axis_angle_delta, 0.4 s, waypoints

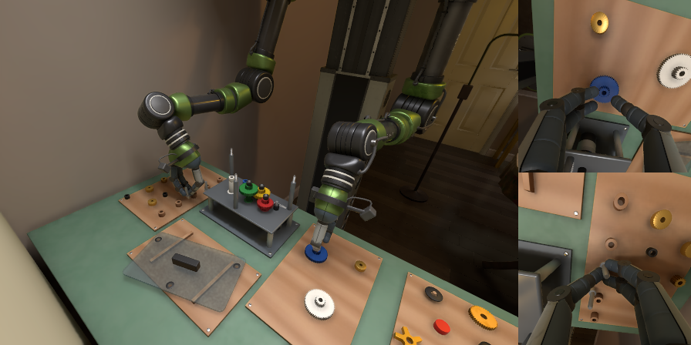R 517 -214 37, 0 -1 -100, 28 -96 1, 0, tips 0 -8 145, 12 9 147, -12 4 145. L 454 172 49, -1 0 -100, 99 13 -1, 17, tips 0 18 145, 12 -17 146, -12 -17 146. Base. Camera 853 271 459, -69 -49 -53, -61 79 6

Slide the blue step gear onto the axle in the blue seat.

right position: -2.2 4.3 7.8; rotation: -0.47 -0.32 -0.82 4.3; thumb: 0.0 0.6 -0.3; index: 0.0 -0.9 -0.4; middle: 0.0 -0.2 -0.1
left position: 0.0 0.0 0.0; rotation: -0.92 -0.38 0.03 0.1; gripper: 1.8; thumb: 0.0 -0.1 0.0; index: 0.0 0.0 0.0; middle: 0.0 0.1 0.0
base: 0.0 0.0 0.0
